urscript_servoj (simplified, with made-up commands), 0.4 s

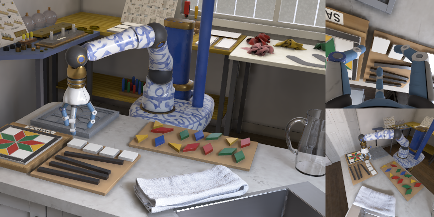R joints -19 47 -55 75 38 78 -113, 590 -112 89, -1 1 -100, 22 97 0, 74, tips 0 -45 147, 39 23 147, -39 22 147. Torso joints 524. Base. Camera 1986 664 789, -88 -29 -36, -34 94 7
servoj([-0.3262, 0.8193, -0.9617, 1.3022, 0.6627, 1.3549, -1.9641])
rq_move(121)
set_thumb([0.000, -0.045, 0.147])
set_index([0.039, 0.023, 0.147])
set_middle([-0.039, 0.022, 0.147])
set_torso([0.524])
set_base([0.000, 0.000, 0.0000])

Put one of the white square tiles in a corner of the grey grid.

servoj([-0.3597, 0.8508, -0.9553, 1.4024, 0.7046, 1.2542, -1.9959])
set_thumb([0.000, -0.046, 0.147])
set_middle([-0.040, 0.023, 0.147])
set_base([0.000, 0.000, -0.0002])
